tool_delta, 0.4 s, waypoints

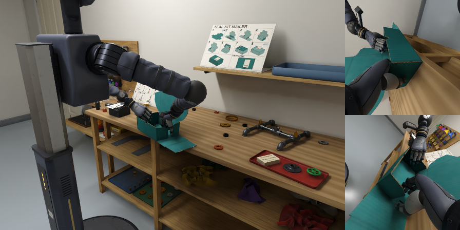R -31 557 1303, 7 99 12, -61 -6 79, 38, tips 15 20 124, 21 73 125, 4 73 125, -12 74 122, -27 76 109. L -172 563 1502, 50 77 39, -61 -1 79, 4, tips 15 -51 123, 21 -69 124, 4 -70 124, -12 -70 121, -28 -72 109. Base. Camera 1381, 0 33 94, 100 1 0

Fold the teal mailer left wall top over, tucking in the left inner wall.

R477499506500474498501i500501500m500500500r500500500 L501498500501499500496t504470483i500512497m500507498r500505499l500499500 B500500500
